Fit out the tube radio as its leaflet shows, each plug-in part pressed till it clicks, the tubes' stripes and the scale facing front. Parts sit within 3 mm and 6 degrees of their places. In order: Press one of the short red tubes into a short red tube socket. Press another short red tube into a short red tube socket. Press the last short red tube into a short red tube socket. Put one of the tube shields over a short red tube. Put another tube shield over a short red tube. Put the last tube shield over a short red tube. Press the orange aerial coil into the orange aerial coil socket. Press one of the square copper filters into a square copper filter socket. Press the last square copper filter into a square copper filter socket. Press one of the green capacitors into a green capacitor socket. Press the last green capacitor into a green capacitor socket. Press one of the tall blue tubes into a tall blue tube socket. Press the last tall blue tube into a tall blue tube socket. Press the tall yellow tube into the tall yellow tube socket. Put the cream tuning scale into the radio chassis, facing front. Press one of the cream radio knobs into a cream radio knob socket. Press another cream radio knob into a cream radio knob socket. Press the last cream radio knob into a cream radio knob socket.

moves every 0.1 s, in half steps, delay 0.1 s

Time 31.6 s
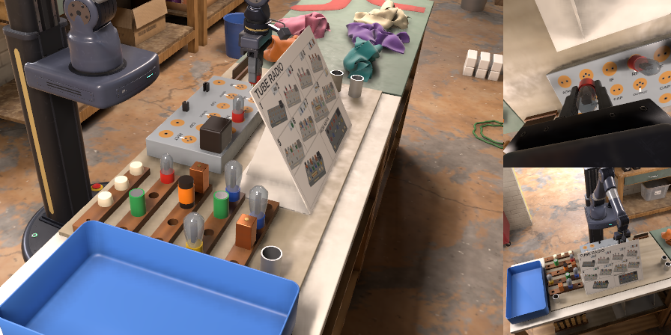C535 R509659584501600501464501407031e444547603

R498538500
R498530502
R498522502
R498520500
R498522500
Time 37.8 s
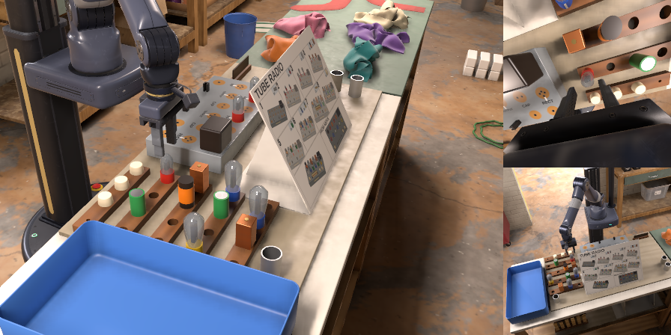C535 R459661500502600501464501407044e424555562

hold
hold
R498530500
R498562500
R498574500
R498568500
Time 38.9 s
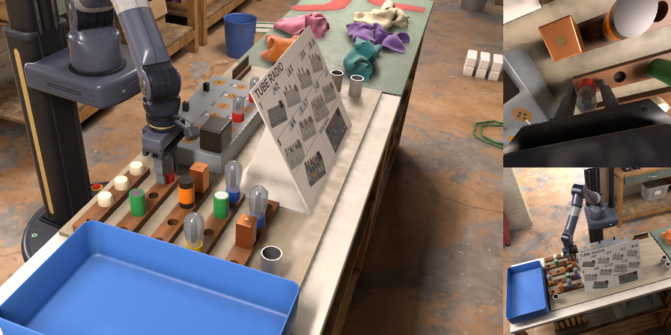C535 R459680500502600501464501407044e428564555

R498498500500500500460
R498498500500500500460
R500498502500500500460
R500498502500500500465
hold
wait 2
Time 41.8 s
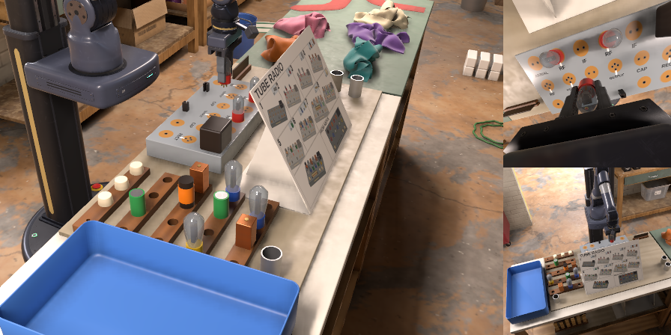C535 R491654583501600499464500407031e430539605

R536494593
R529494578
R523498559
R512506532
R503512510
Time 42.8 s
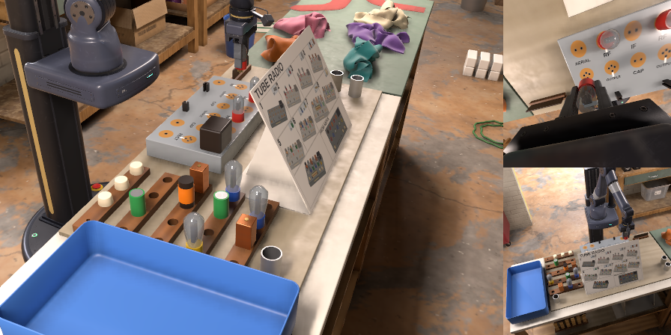C535 R499655604501600500464501407031e435540612

hold
hold
R498498498
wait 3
R498514500
R500530500
R500538500
R498538500
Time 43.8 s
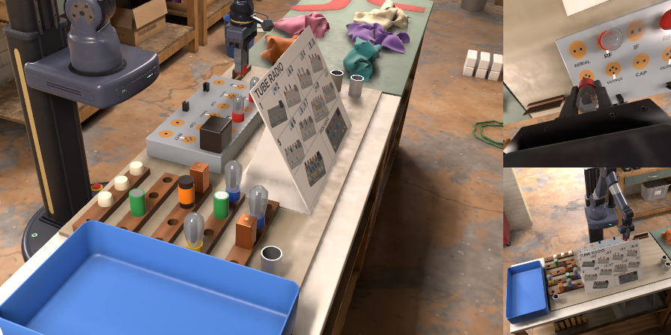C535 R499661604501600500464501407031e438542612

R498532500
R498522500
R498520500
R498520500
R498514498
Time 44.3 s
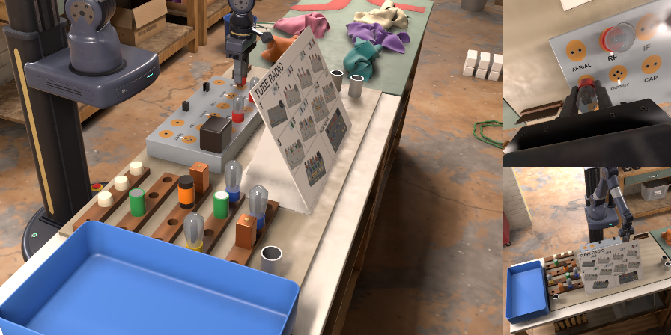C535 R499668604502600501464501407031e443545611

hold
R496504498
hold
R496502498
R496510498
R496518498
R496522498
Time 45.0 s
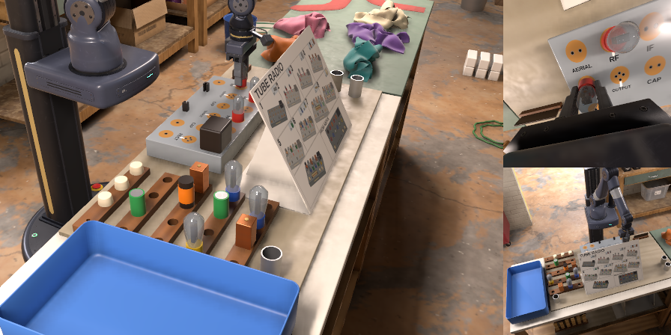C535 R499669604502600501464501407031e444546611

R496526498
R496520498
R496518498
R496508498
R496498498
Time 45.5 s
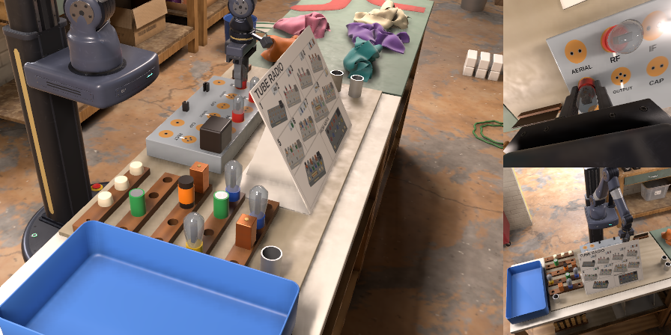C535 R499670604502600501464501407031e445546611

R496496498
hold
hold
R496496498500500502510
hold
hold
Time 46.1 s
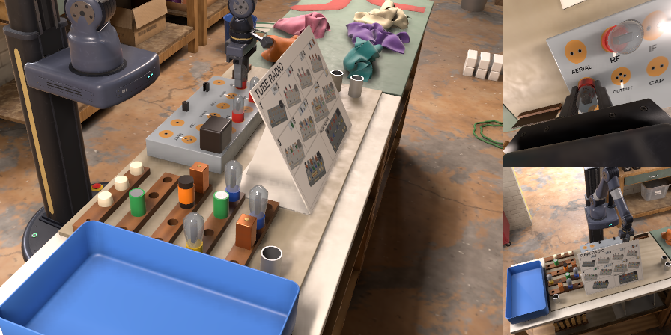C535 R499670604501600501464501407036e444546611

hold
hold
hold
R498470500
R500438500
R504412500
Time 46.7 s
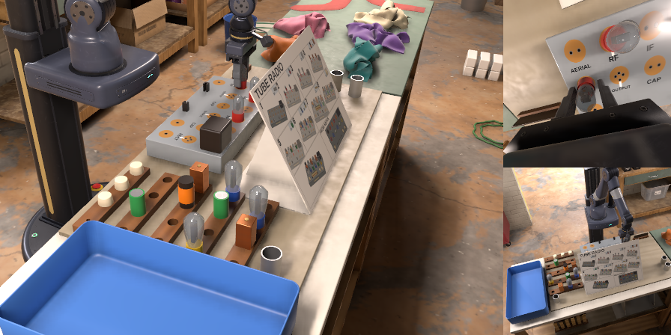C535 R499666604501600500464501407041e440543611

R508402503500500500509
R517396506
R531408512498500498500
R558450521498500496500
R583494532497500494500
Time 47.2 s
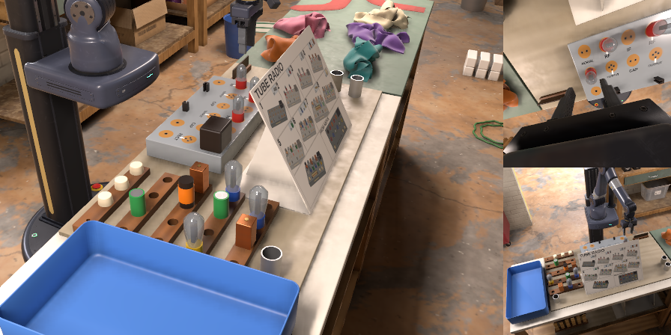C535 R507640607503600500464501407050e432539614

R597526535497500492500
R595536535497500492500
R595540533497500492500
R595540535497500490500
R595540535497500490500
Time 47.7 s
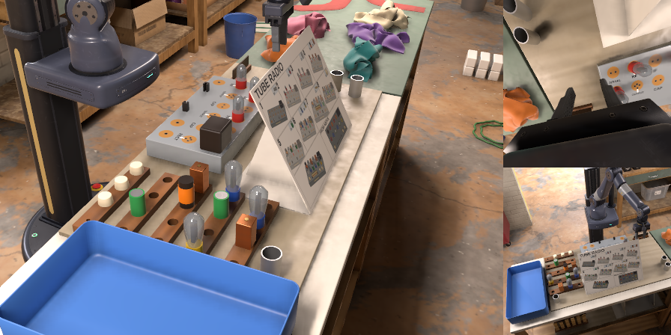C535 R531648616509600497464500407050e452551618

R595540535497500490500
R597542535497500490500
R595540535497500490500
R595540535497500492500
R593540533497498492500
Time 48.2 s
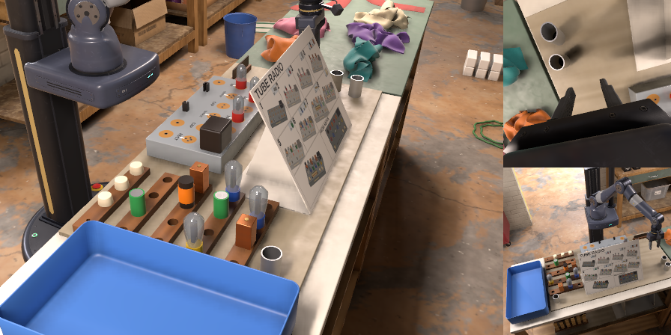C535 R560660627517598493464500407050e470572624

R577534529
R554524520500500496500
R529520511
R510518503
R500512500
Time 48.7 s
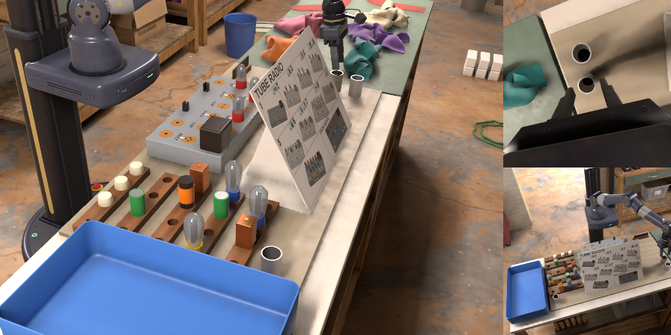C535 R573667632519598493464500407050e479590627

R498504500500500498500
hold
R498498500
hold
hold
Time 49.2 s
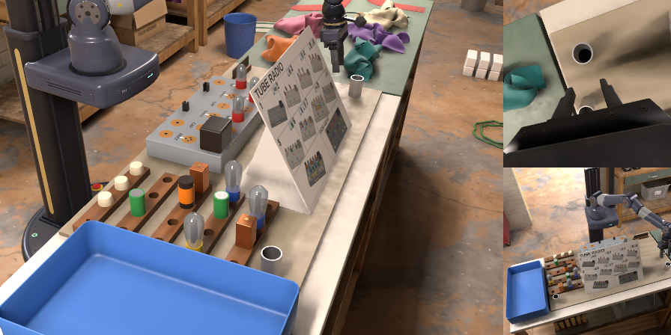C535 R573668632520598493464501407050e479590627

R480492514503500508500
R467488524506500515500
R476490519505500511500
R487494509503500506500
R481494512503500510500
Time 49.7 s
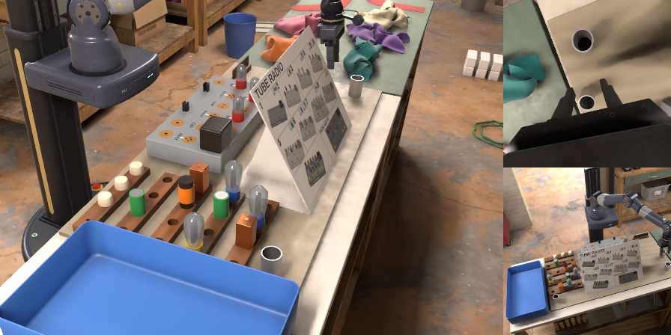C535 R569667636513599496464501407050e479589628

R472492519505500513500
R478500516505500509500
R489510505
R496510500
R498504500
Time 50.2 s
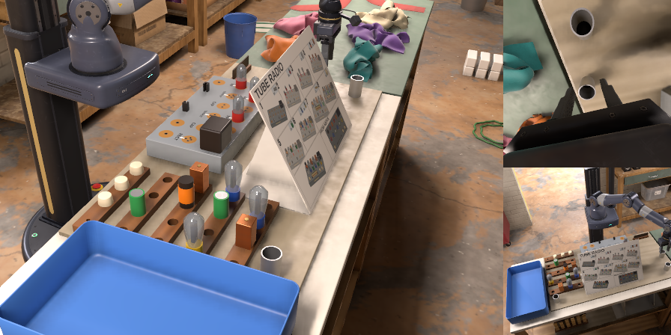C535 R565668639506600499464501407050e479590629

hold
hold
hold
R483498512
R469500523
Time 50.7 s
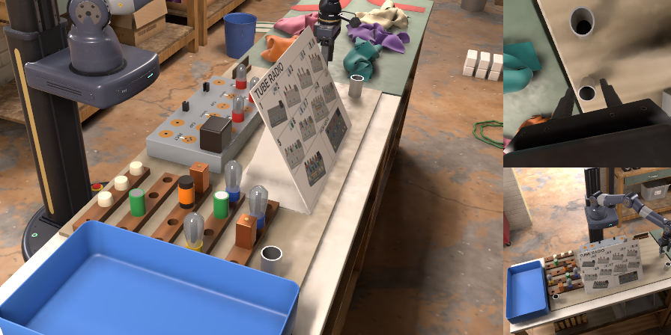C535 R564668640506600499464501407050e478588629

R476502519
R489508507
R498524500
R498538498
R498534498
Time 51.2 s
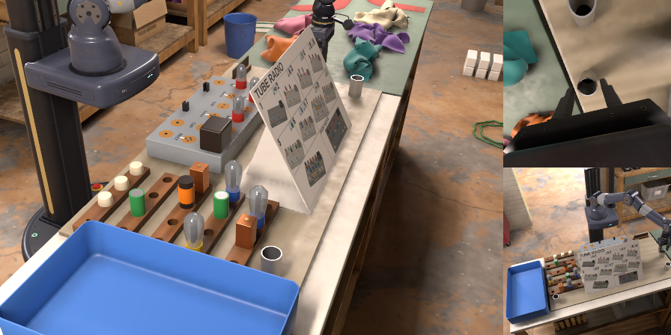C535 R561675643506600499464501407050e478587631

R498520500
R496510500
hold
hold
R498496500500500500460
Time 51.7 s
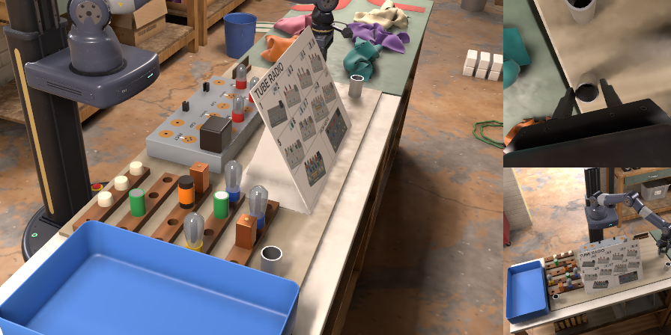C535 R561677643506600499464501407050e478589631

R498496500500500500460
R498498500500500500460
R498498500500500500461
hold
hold
R494482497
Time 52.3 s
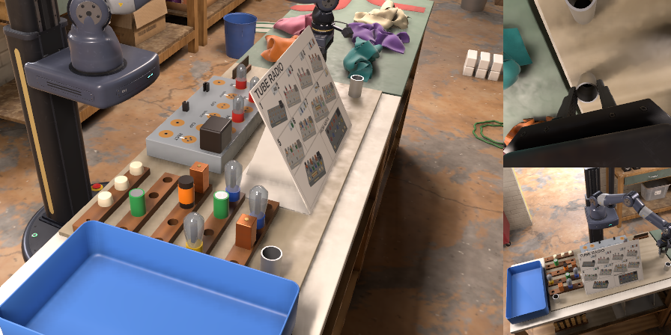C535 R561677643505600499464501407038e478589631

R487464492
R468450480
R449446468
R436444460
R428448458
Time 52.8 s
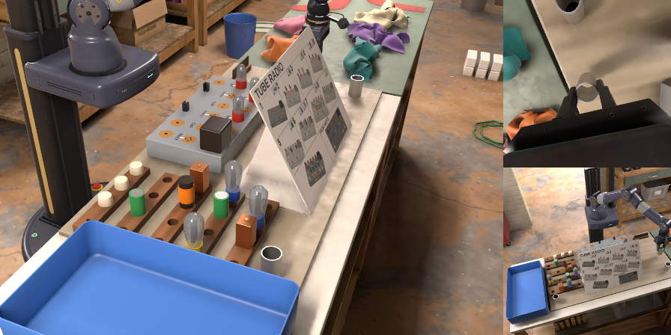C535 R551665637506600499464501407038e470572627

R427454455
R425456453
R423458453
R421460453
R423462453
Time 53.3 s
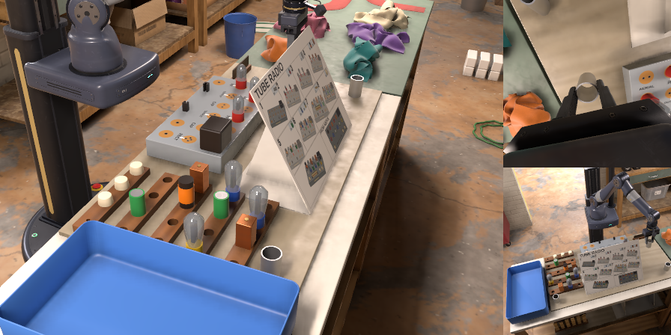C535 R531653624506600499464501407038e453553621

R423462453
R423464453
R421464453
R423464453
R425468453
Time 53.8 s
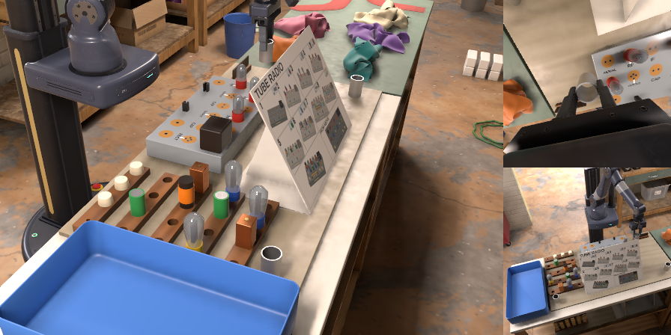C535 R510644611506600499464501407038e434540615

R434478460
R449488468
R470502482
R489512495
R498512498
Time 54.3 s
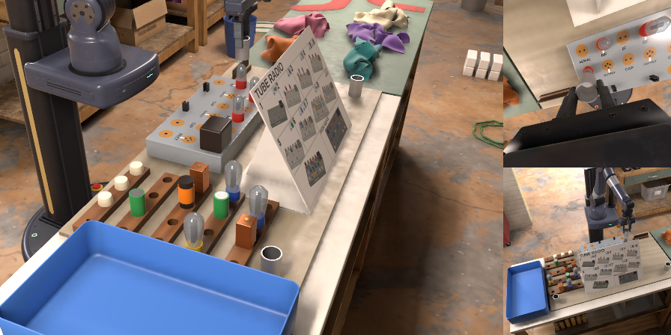C535 R499641604506600499464501407038e425536613

R500506498
hold
hold
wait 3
R498506500
R498518500
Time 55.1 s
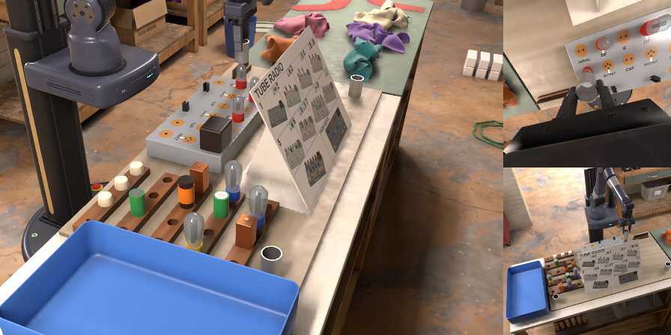C535 R500643604506600499464501407038e426536613

R498536500
R498548500
R498546500
R498538500
R498530500
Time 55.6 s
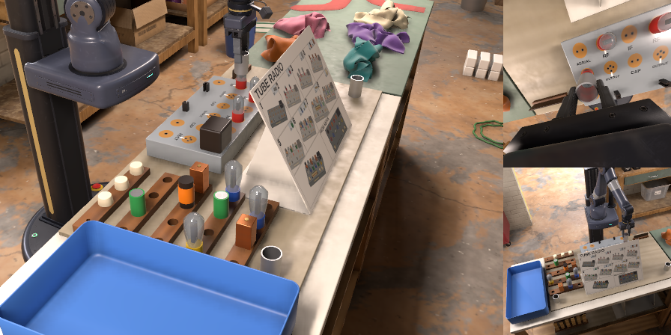C535 R499654604505600499464501407038e433539613

R498526500
hold
R498504500
hold
hold
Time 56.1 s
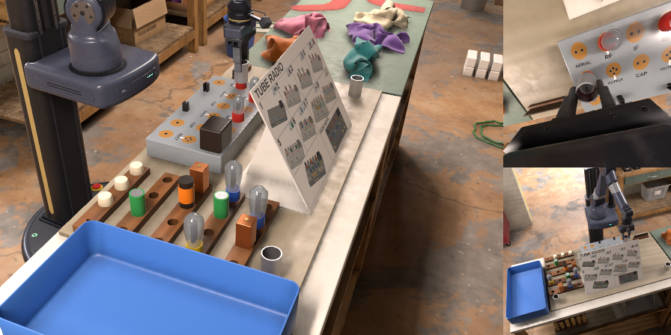C535 R499658604506600499464501407038e435540612

R498510498
R498520498
R500522500
R498516500
R498508500
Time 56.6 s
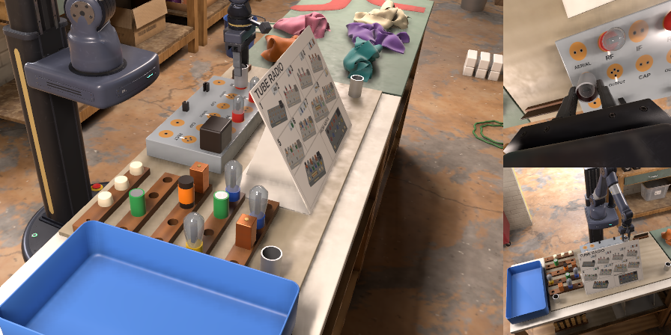C535 R499662604505600499464501407038e438542612

hold
hold
R498500500500500500510
hold
hold
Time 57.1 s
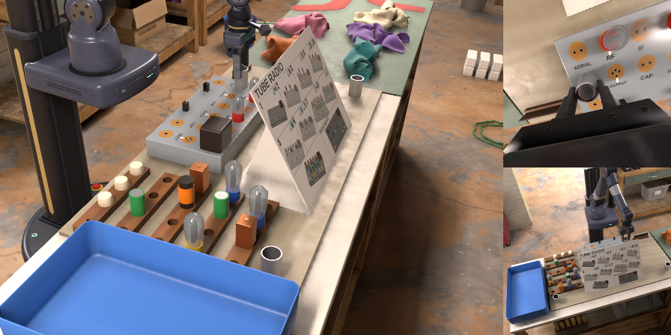C535 R499663604505600498464501407048e438542612

hold
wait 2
R502470498
R508440501500500498503
R522420504500498498500
R541416509498498496500
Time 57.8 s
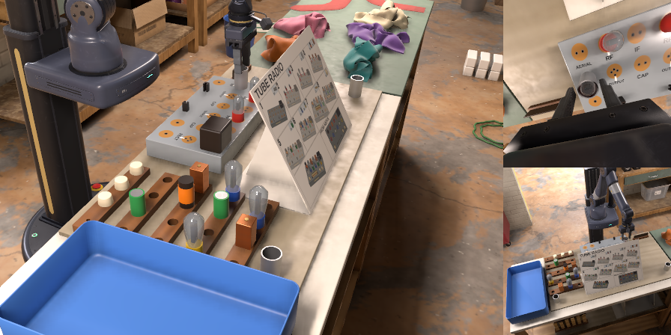C535 R501655605506600499464501407051e433539613

R567434514499496492500
R587460518497494490500
R600488520497494488500
R602508522497494488500
R602522522498494486500
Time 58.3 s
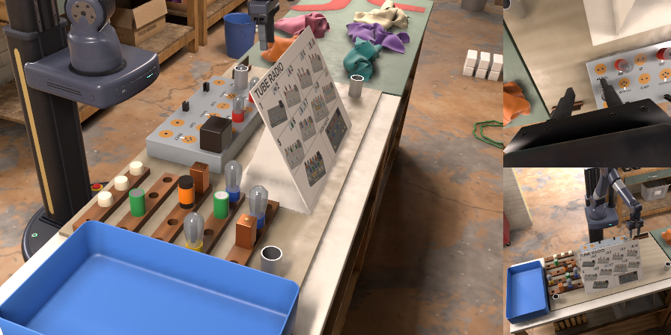C535 R523643609515599497469502405051e442544615

R600528522496494485500
R598532521496494485500
R598534521498494486500
R598536519498494486500
R598536519496494485500
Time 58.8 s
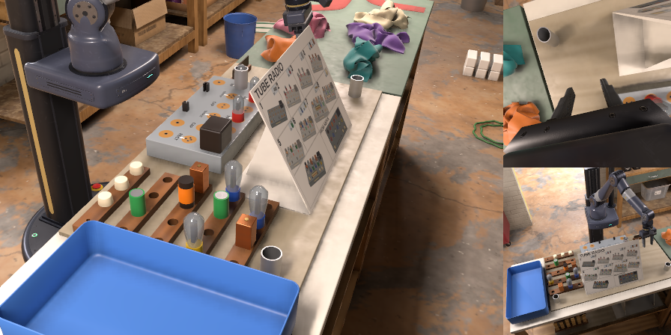C535 R550651616526596495474502403051e460559618

R596534521496494485500
R596534521496494485500
R598534519496494485500
R596532519496494485500
R579528517
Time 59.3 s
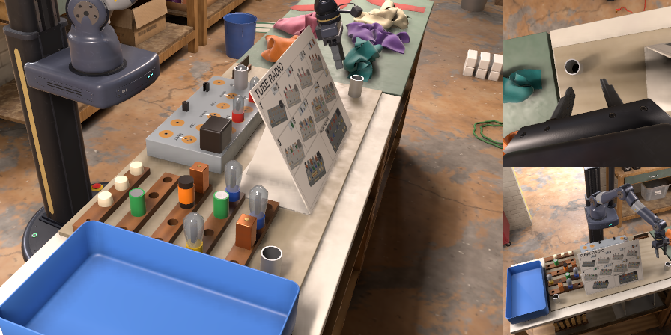C535 R577661622538592493480501402051e476582622

R559522513
R532520506
R508516501
R498508500
R498506500
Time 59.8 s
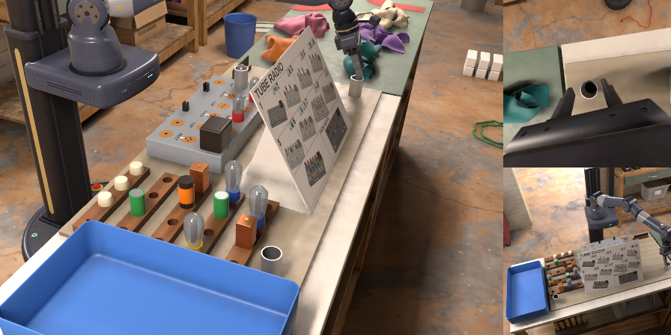C535 R588667624540591493481500402051e481595623

R498502498
hold
hold
hold
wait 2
R496496500
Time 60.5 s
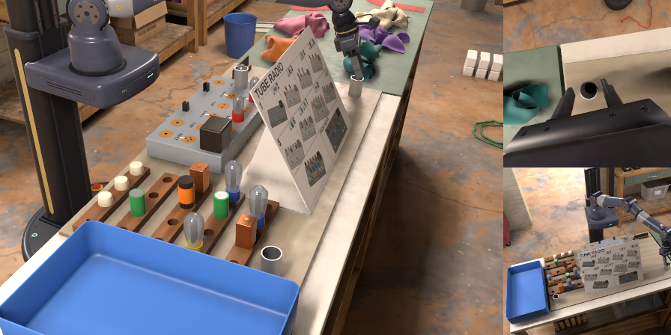C535 R588668624540591493481501402051e481596623

hold
hold
hold
R498522500
R498546502
R496542502
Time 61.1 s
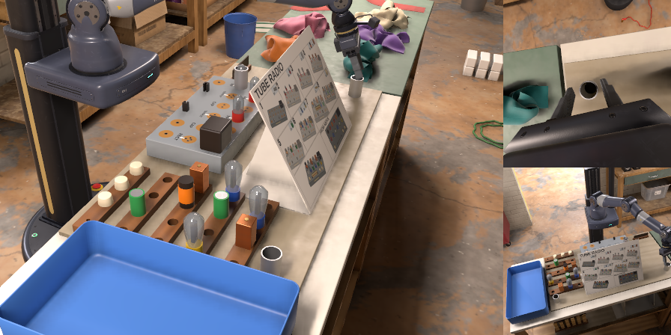C535 R588671624540591493481501402051e482598623

R496522500
R496510500
hold
hold
R498496500500500498460
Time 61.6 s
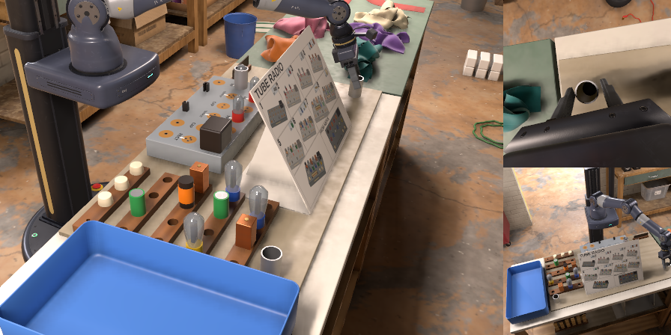C535 R588677624540591493481501402051e482599624

R498496498500500498460
R498496498500500500460
R498498500500500500461
hold
hold
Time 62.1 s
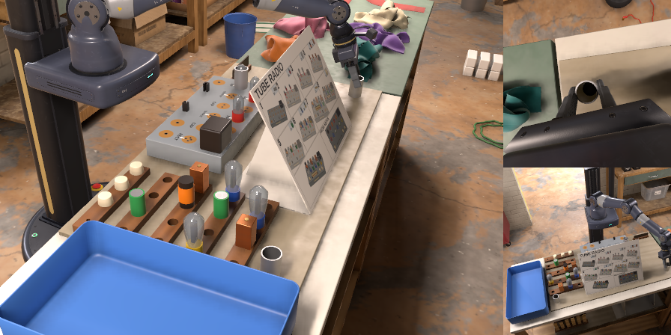C535 R588676624541591493481501402038e482599624

hold
R490482499
R480466498
R456456495
R432456492500502502500
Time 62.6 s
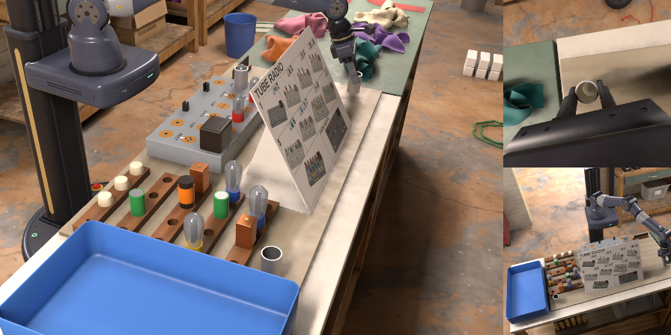C535 R581670624541591492481501402038e479589623

R415454488500506502500
R407456483500506500500
R404458479500506500500
R404460473500506502500
R407462469500506502500
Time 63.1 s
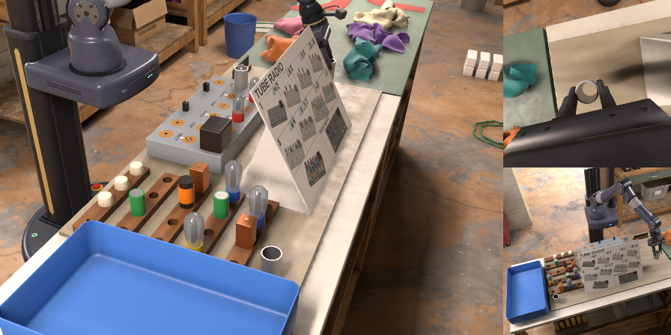C535 R557659618541591490475501403038e463562621

R409464465500506502500
R410464460500506502500
R411462454500506500500
R413462450500506500500
R418464446500508502500
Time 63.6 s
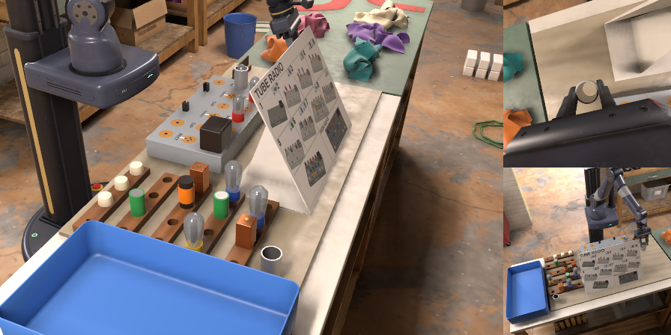C535 R536650608540591488471501404038e444545616

R422466441500508502500
R425466437500506500500
R427468433500506500500
R431472432500506502500
R443480439
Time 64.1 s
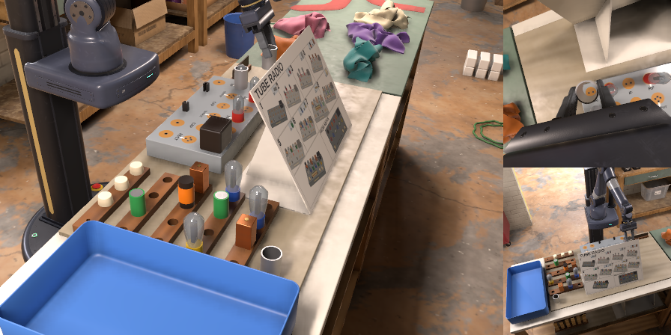C535 R516641590539591486465501406038e426536611

R457490453
R479504475500500500500
R493514491
R498514500
R500506500
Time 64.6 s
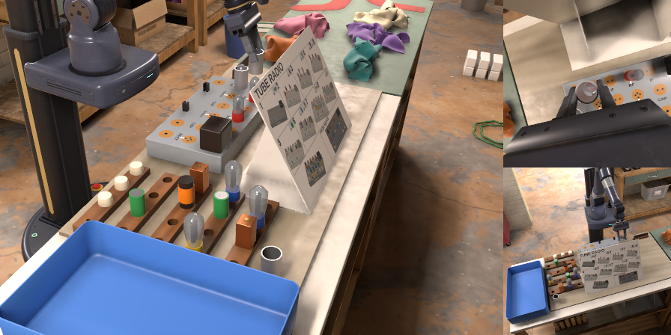C535 R510642584539591486464501407038e423535609

hold
hold
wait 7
R498508500
R496518500
R496536500
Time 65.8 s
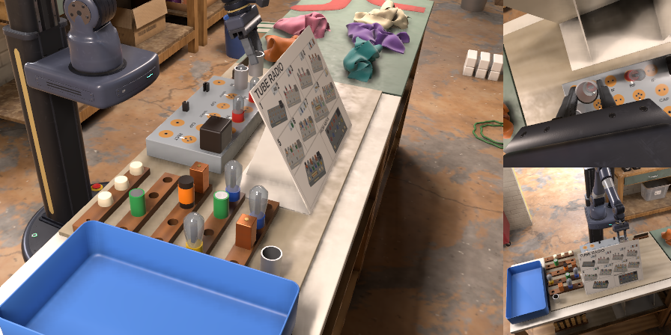C535 R510644584539591486464501407038e424536609

R498548498
R500546498
R500538500
R498530500
R498524500
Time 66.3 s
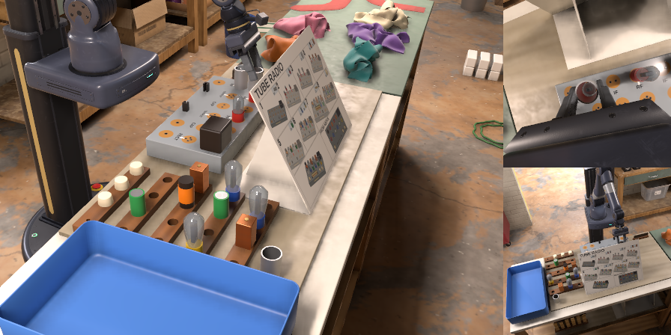C535 R510657584539591486464501407038e432539607

R498514500
hold
hold
R498510500
R498522500
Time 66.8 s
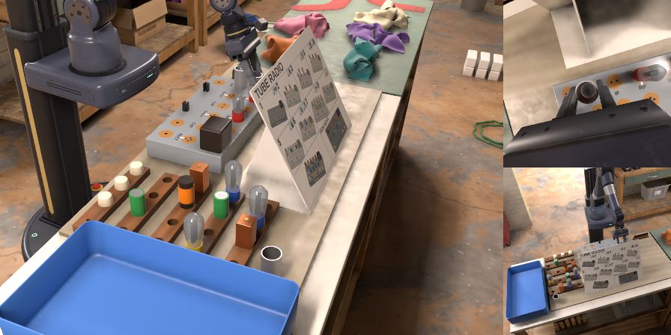C535 R510659584539591486464501407038e434540606

R498522500
R498516500
R498508500
hold
hold
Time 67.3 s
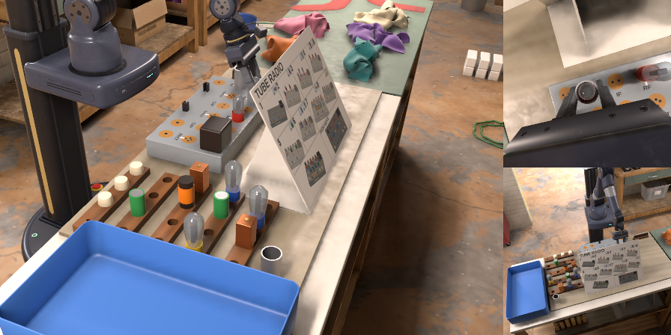C535 R510663584539591486464501407038e437542606

R498500500500500500510
hold
hold
hold
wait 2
R500470498
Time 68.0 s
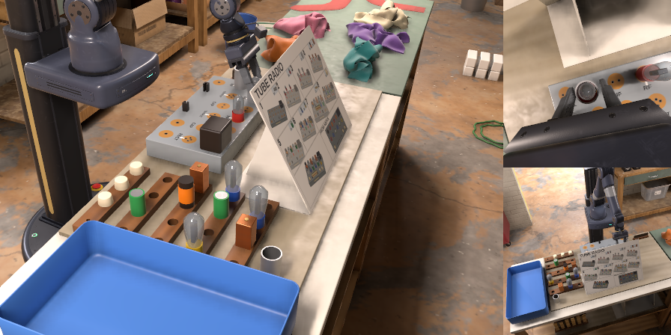C535 R510663584539591486464501407048e437542606

R500442498
R498432500
R496438500
R498462500
hold
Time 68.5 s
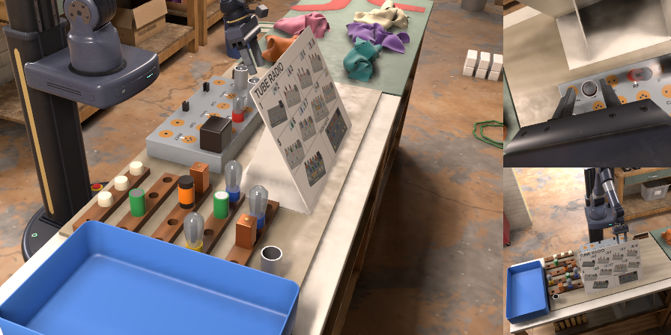C535 R510648584539591486464501407048e427537608

hold
R498500500
hold
B501494500
B502483500
B503471499
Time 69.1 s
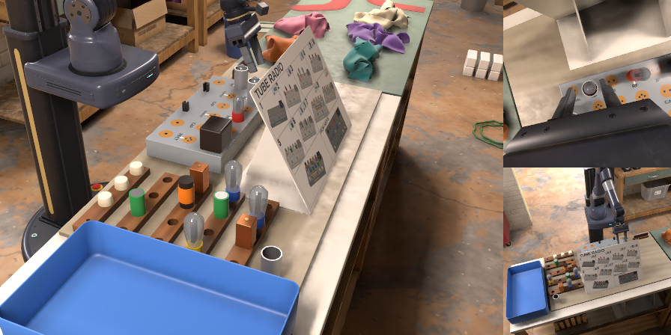C535 R509648581539591485464500407048e426537605

B504461499
B505452499
B506445499
B507439499
B507436499
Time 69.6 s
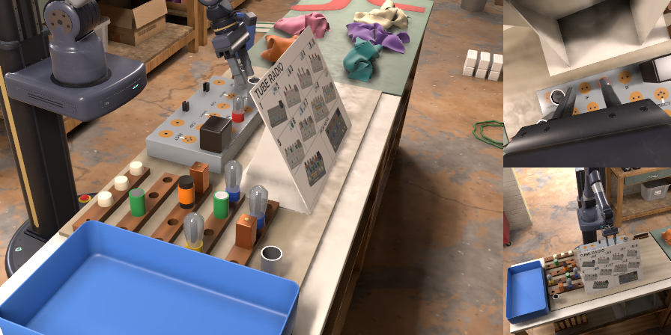C535 R500648558539591485464500407048e416537580

B507436499
B507437499
B507440499
B506446499
B505453499
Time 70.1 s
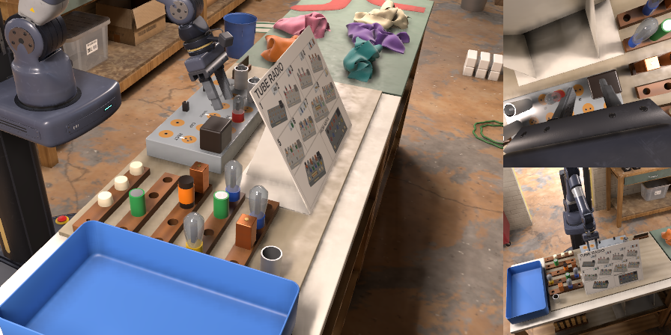C535 R487648523539591486464501407048e404537548

B504463499
B503474499
B501486500
hold
hold
